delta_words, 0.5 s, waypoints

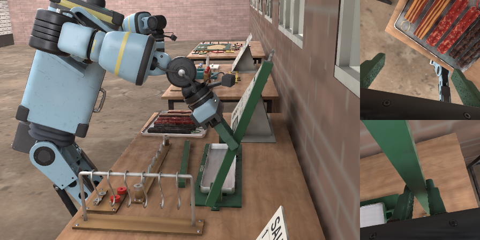R 114 326 886, 56 82 -8, -17 2 -99, 22. L -115 301 1929, -1 100 2, 20 2 -98, 110. Base. Camera 576, -1 29 96, 100 4 0

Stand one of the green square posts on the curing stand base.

R left 45 up 28 away 140 tipnear 1 tipright 22 close 21 L right 0 B500500500
